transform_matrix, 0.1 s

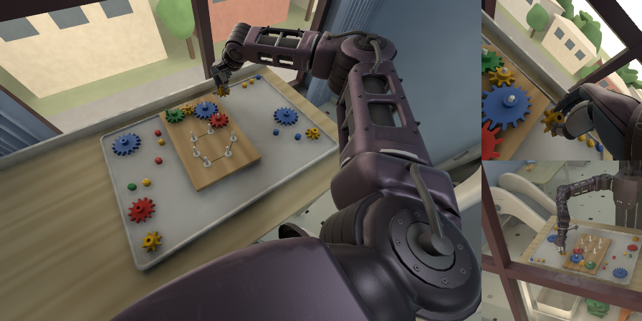R 630 -192 90, 0 0 -100, 98 17 0, 15, tips 12 24 105, 20 51 106, 5 53 105, -8 34 51, -18 33 46. Base. Camera 113 -30 490, 47 -21 -86, -41 -91 0
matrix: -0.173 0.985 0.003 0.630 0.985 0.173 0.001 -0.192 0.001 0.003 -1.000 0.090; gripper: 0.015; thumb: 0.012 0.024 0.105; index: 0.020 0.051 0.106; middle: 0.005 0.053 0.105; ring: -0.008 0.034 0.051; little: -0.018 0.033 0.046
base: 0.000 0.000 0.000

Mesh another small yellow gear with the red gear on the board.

matrix: -0.341 0.940 0.002 0.595 0.940 0.341 0.003 -0.164 0.002 0.003 -1.000 0.101; gripper: 0.000; thumb: 0.014 0.035 0.102; index: 0.019 0.043 0.103; middle: 0.005 0.048 0.103; ring: -0.009 0.034 0.049; little: -0.018 0.034 0.044
